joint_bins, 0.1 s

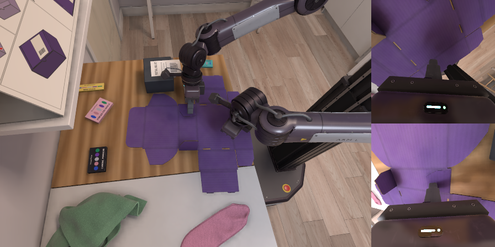R joints 13 -4 0 55 -34 -61 37, 476 -74 21, 4 34 -94, -9 -93 -35, 0. L joints -4 -1 -15 82 -48 -76 17, 351 34 62, -9 -19 -98, -69 -69 20, 0. Torso joints 931. Base. Camera 569 315 668, -9 -46 -88, -99 13 4

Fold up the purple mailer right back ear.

124 127 131 139 123 121 132 1 127 133 118 132 128 129 125 0 128 128 128 128
